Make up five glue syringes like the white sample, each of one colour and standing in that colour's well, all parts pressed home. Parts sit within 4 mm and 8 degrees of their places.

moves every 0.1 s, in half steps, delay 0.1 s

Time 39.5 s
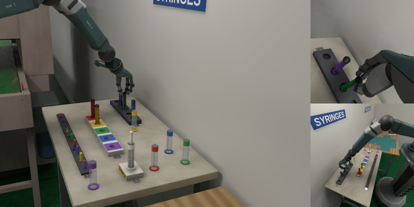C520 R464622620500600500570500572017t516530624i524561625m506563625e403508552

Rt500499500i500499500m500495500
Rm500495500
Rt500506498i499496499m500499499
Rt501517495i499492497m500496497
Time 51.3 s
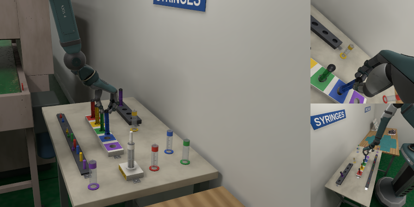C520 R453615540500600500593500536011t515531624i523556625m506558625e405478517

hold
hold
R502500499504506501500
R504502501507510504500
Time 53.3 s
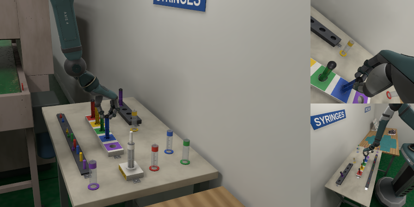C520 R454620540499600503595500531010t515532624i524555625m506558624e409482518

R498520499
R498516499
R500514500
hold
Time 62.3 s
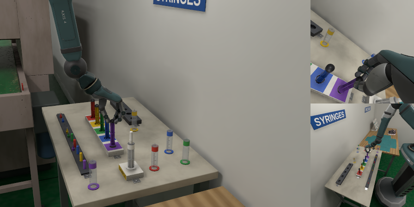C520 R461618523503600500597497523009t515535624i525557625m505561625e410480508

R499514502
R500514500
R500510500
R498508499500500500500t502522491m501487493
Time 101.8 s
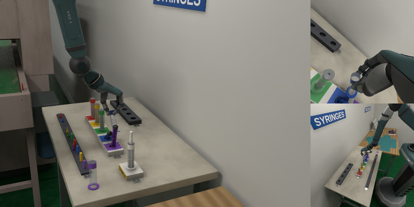C520 R459617545503600503593496537012t517530625i524562627m506551623e408482520

R508460500514518502500t501511497m500498499
R512464501514520502500t502511497
R514468502516520503500
R516472501514518502500
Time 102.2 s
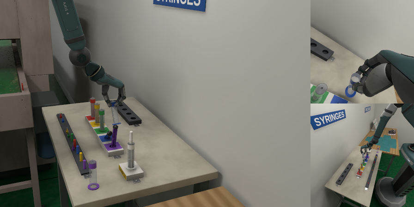C520 R461609546502599512597495524012t516530625i524561626m506552623e404476517

R518478501514518502500
R522482502513518504500
R526486505515520504500
R528492504516520503500
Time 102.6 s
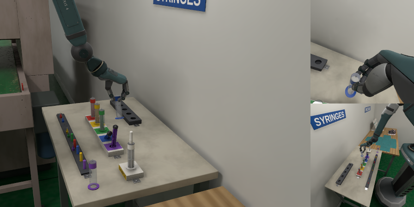C520 R465604547502597522599495510012t516530625i524561626m506552623e402474515

R526496503514518502500
R526498503514518502500
R526500503516518503500
R526504503516518503500
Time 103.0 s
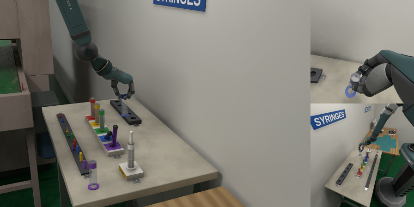C520 R470602548504594533600497496012t516530625i524561626m506552623e403475515

R526508505516518503500
R524512505516518501500
R522516502516518501500
R518520501516518503500
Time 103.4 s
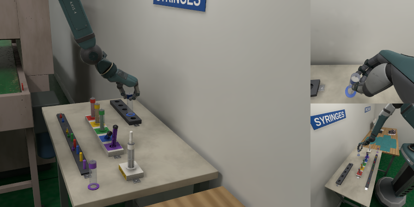C520 R476604550508590543598500483012t516530625i524561626m506552623e406479516

R518522501516518503500
R515526500516518503500
R513530500516518503500
R510530501516518503500
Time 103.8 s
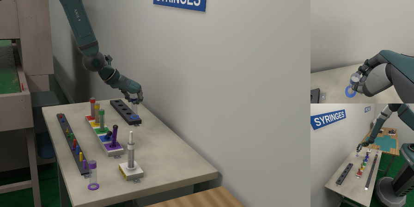C520 R480608550512585552595505470012t516530625i524561626m506552623e411484517

R508532500516516503500t501510498i498491498m500498499
R506534500516516503500
R505538497518518503500
R503544497518518503500
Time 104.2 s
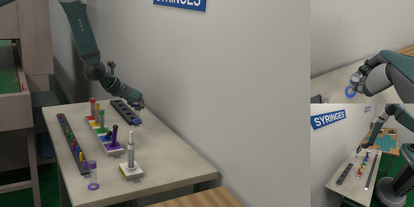C520 R482615551517578560591511460012t516530625i524561627m506551622e415491518

R502546499516516501500
R502542499512512501500
R501536498508508500500
R501520498504504499500
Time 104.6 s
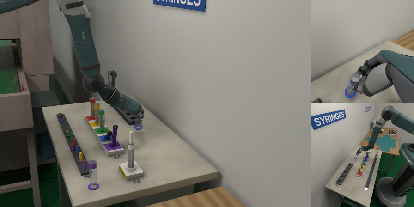C520 R482624551523571567586518452012t516529625i524561627m506551622e419500519

R498508499502502501500
R500500500
hold
R500500500498498499500
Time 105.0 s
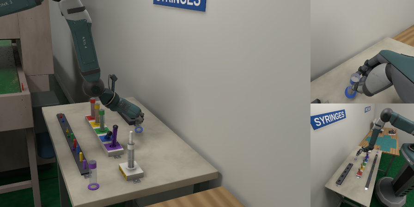C520 R483627551524569568585519450012t516529625i524561627m506551622e420502520

R502500501490492499500
R503498503482484499500
R505498506478478498500
R507498506476476497500
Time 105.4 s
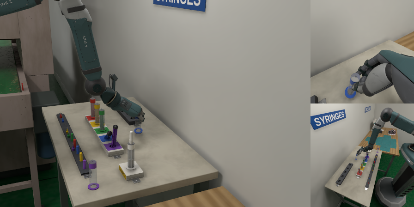C520 R483627551519575563589515456012t516529625i524561627m506551622e420502520

R507500506473474499500
R505500506473474499500t500511497i499491497
R505500506478476498500
R503500505480478498500
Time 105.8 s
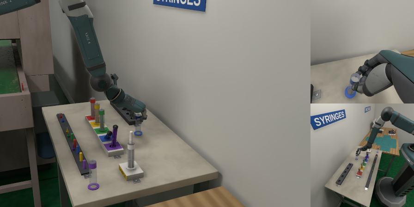C520 R484627552510586551596506471012t516529625i524560627m506551622e419500520

R503498505484482499500
R503498503488488499500
R502500501494494500500
hold
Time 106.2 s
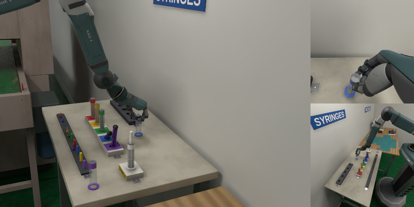C520 R484627552505590542598503482011t515529625i525560627m506551622e419500520

R500500500500500500500
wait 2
R499500502497498503500
R501502502494496505500
R501504502
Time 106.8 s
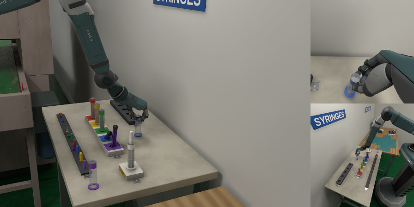C520 R484627552503591541598504483011t515529625i525560627m506551622e419500520

R500504500
R500504500
hold
R500502500
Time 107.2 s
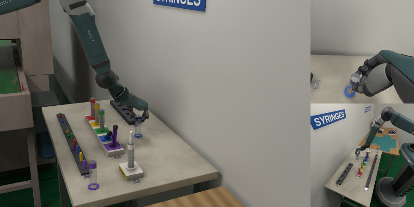C520 R484628553502592540599505484011t515529625i525560627m506551622e419500520

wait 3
R500500500499500502500t501505499i499496499
Rt500501500i500499500m500499500
Rt500498500i500502500m500502500
Rt500496499i500504499m500505500
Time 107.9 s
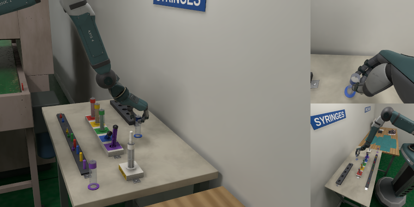C520 R484628553501592540599505484012t515529625i525561627m506551622e419500520

Rt500491499i499512499m500515501
Rt500487499i499516498m500520502
Rt500493500i499511499m500517502
Rt500498500i500504500m500510502
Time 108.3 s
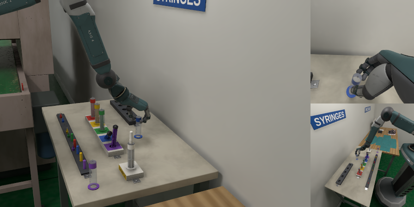C520 R484628553502592540599505484032t515521624i524571626m507564623e419500520

Ri500499500
hold
R498496499
R499488498
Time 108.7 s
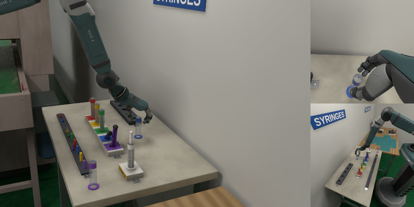C520 R484628553502592540599505484041t515519624i524575625m507574625e419500520

R499478496
R500466494
R500460494500502500500
R500460494
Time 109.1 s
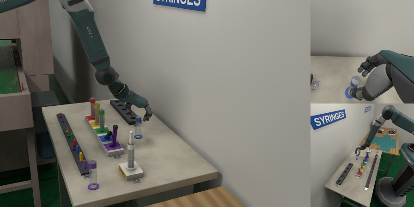C520 R484624552502592540599505484040t515519624i524574625m507574625e418497519

R500470494
hold
hold
hold
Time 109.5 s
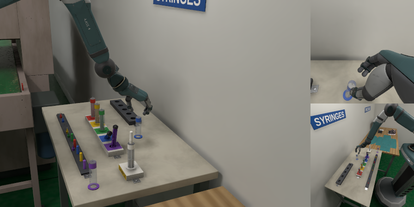C520 R484618551502592540598505483040t515519624i524574625m507574625e415492518

Ri500502501
Rt499493501i498509502m499491495
Rt499482501i495520501m498478480
Rt500473500i494525499m499471461
Rt500475498i494522497m501479456
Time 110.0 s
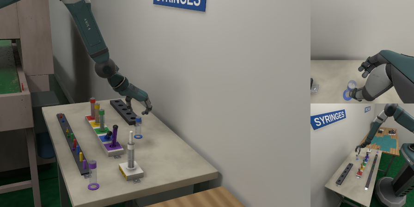C520 R484618551502592540598505483046t515513625i522584627m505564619e415492518

Ri496513497m501492470
Rt500493498i497505498
Rm500500496
hold
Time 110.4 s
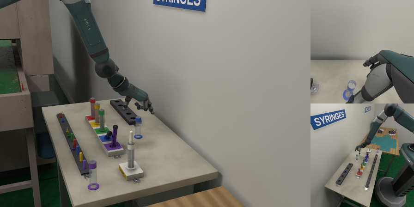C520 R484618551502592540598505483071t515489623i516605624m506544576e415492518

R495498496498498499500t500516502i500489502
R485494487494494498500t500517502i500483502
R475492478490490497500t500515501i500484501
R466494473487486496500t500510500i500489500
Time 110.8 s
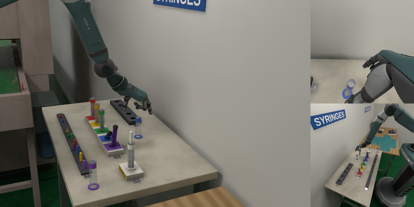C520 R483618550502593538599504485056t515499625i515596626m506544575e415491518

R463496470485482496500t500510500i500489500
R464500473482480497500t500513500i500488500
R466500473480478496500t500511500i500489500
R468500474480478496500t500509500i500488500
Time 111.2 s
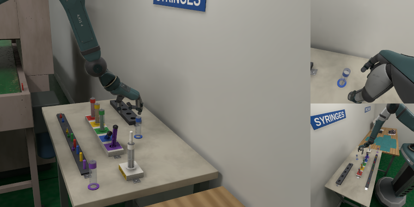C520 R475617543501596528600500496035t515512625i515581626m506544575e413486515

R470498475482478497500t500509500i500495500
R469500477482480497500t500502500i500495500
R467500476482478497500t501504500
R467500476482478497500t501502499i500495499m500500499
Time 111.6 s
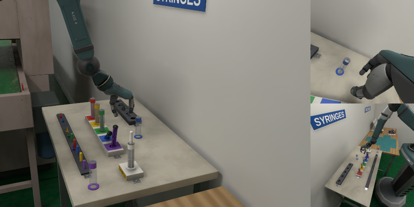C520 R469617537500599514599498512021t515522625i515572626m506543575e411483514

R466500473482478499500t501507498i501491498m500500497
R464504473482480499500t500501500i500499500m501500500
R466508473484482497500m500500501
R470512475486484498500i499504501
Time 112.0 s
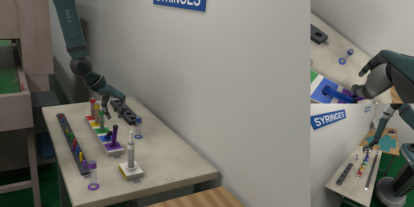C520 R461617531501600501596499528013t516526624i516565624m506543573e409481512

R476518481490488499500
R487522488494494500500
R497518495498498499500
R500508500
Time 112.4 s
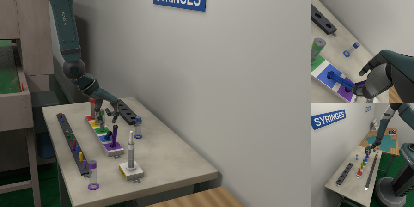C520 R456621527503600493593500536017t515524625i515569625m506543574e411482512

hold
hold
hold
R502516499
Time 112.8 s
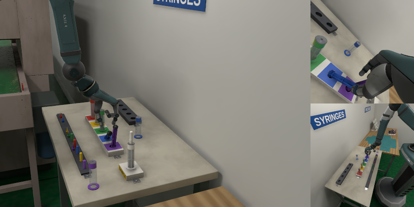C520 R456622527503600493593500536017t515524625i515569625m506543574e411483512

R502532499
R502540501
R500538500
R500532500
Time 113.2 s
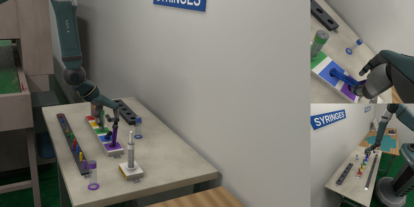C520 R457627527503600493593500536017t515524625i515569625m506543574e415488513

R500526500
R500518500
R500512500
hold
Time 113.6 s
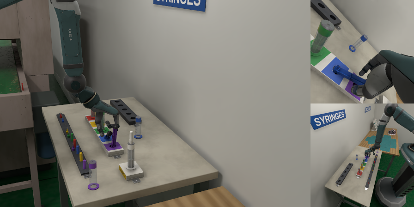C520 R457633527503600493593500536017t515524625i515569625m506543574e418493513

hold
hold
Rt500507500i500495500
hold
Rt500507500i500495500
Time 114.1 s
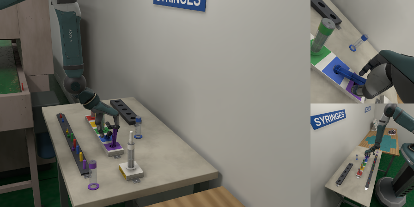C520 R457634527503600493593500536016t515525625i515568626m506543574e418494514

Rt500505500i500494500
Rt499505500i500494500
Rt499505500i500494500
Rt500502499i500497499
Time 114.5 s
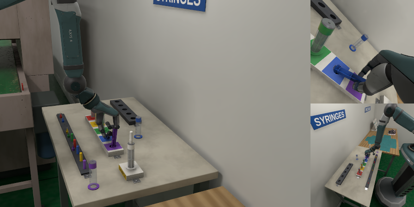C520 R457633527503600493593500536006t515532625i515562626m506543574e418494514

Rt501506498i501493498m500500498
Rt501509497i502491497m500500497
hold
Ri502490497m500500497
Rm500500497
Rm500500497
Rm500500497
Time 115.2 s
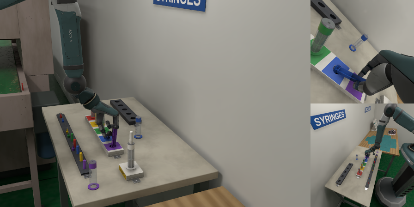C520 R457634527503600493593500536004t516533625i516561626m506544570e418494513

hold
R498498499m500500497
R499496498
R501490498m500500497
R501484498
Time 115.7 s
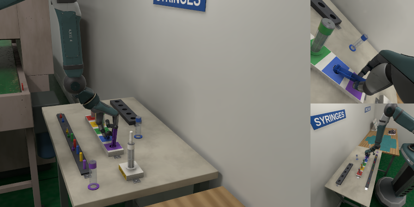C520 R457633527503600493593500536005t516533625i516561626m506544566e418493513

R498476499t499509497m500500497
R497470503500498500500
R497464503
R499454502498496499500m500501499
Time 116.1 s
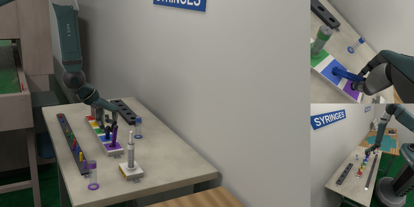C520 R456628527503600493593500537004t517533624i516561626m506544563e416489513

R500444500497492497500
R498438499493490494500
R499434502492486491500t500499500i499500500m500500501
R501434502490484491500t500500501m500500502
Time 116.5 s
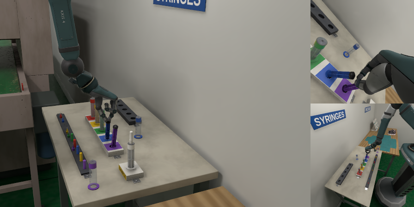C520 R456616527507599490591498542000t516540622i517553624m506545562e409480511

R502438501490484491500t499498502i499502502m500499512
R502460499493490494500i500501502
Rt500501501i500499501
Rt500503500i501496500
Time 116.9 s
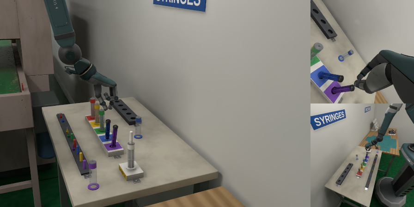C520 R457606527513598485586496550000t515538624i516555626m506543573e401471510

Rt500504500i500497500
Rt500500501i500501501m500500502
Rt500487503i499517503m499501515
Rt500473503i501535502m498518538
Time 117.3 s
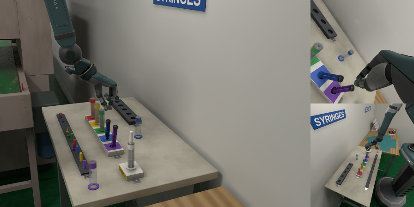C520 R457606527513598485586496550000t515540625i516555626m506544575e401471510

Rt500454499i505543499m499549547
Rt501462497i505535496m501559535
Rt500472495i506520496m502547514
Rt500486497i504511497m502520501
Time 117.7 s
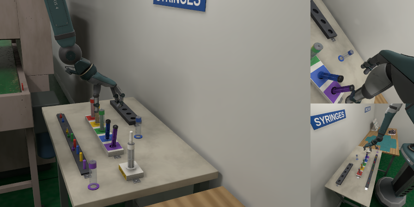C520 R457606527513598485586496550083t515498626i520598627m505592626e401471510

Rm501508499
hold
R500492500502502501500t500511501i501491500m500490500
R500472500506506502500t500516501i500488501m500487500
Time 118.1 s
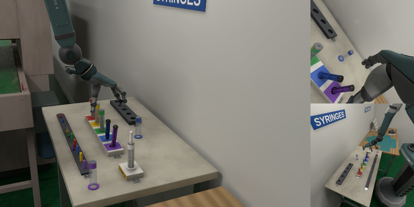C520 R457606527513598485587496550096t515488623i523605624m507605625e401471510

R501454498509512505500t500515501i500487500m500488500
R501444498512518508500t500512500i500489500m500488500
R500444500514520508500t500513500i500488500m500488500
R499452502514518508500t500514500i500488500m500488500
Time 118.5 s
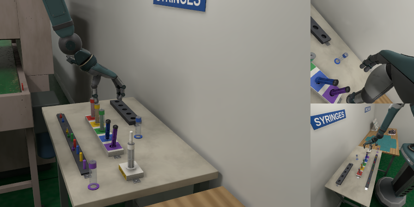C520 R457596527508599491591496541068t515506624i524588625m507589625e394466507

R498470506512516508500t500512500i500488500m500488500
R500496508510514507500t500499500i500499500m500499500
R500522506511516505500t500503500i500498500m500498500
R501542504514520508500i500496500m500496500
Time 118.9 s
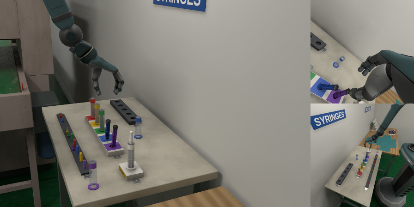C520 R456592529503600499596498529047t515516625i524578626m507578625e389462506

R499554502516526509500i500495500m500495500
R500560500518528509500t500504500i500495500m500495500
R501562498516526509500t500505499
R501560498514522508500t500501500i500499500
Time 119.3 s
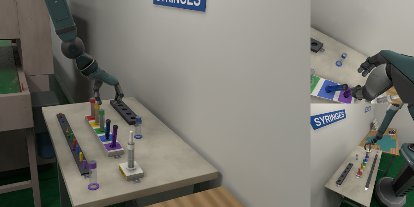C520 R456604530497599511599502511039t515520624i524573625m507574625e397468508

R501554498511518505500
R499544498507512504500t500499500
R501530498504508501500
R501514498
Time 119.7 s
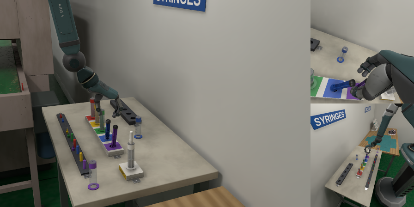C520 R456614530494598519600506500037t515521624i524573625m507573625e406476510

hold
R498500499500500500500
hold
R499506502t500504500i500495500m500495500
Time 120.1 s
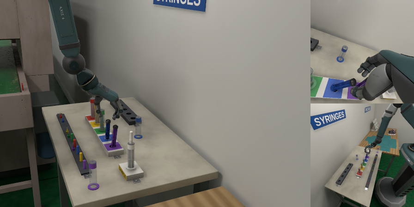C520 R456615529495598519600505499037t515521624i524573625m507573625e407478510

R498520506
R498530508500498500500t500504500i500495500m500495500
R498528506t500503500i500495500m500495500
R499520504t500503500i500495500m500495500
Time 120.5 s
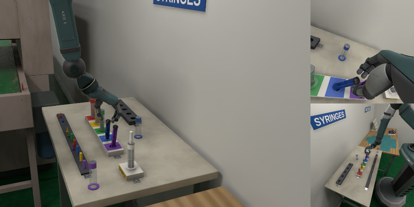C520 R456620530495598519600506500028t515525624i524568625m507568625e410481511

R499508502t500503500i500495500m500495500
Rt500503500i500494500m500495500
Rt500504500i500494500m500495500
Ri500494500m500495500
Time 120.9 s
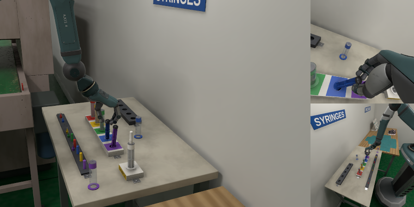C520 R456621531495598519600505500019t516528624i524561626m507562625e411483512

Rt500499500i500494500m500495500
Rt499500500i500498500m500499500
Rt500505499i500498499m500499499
Rt501511497i499498498m500499498
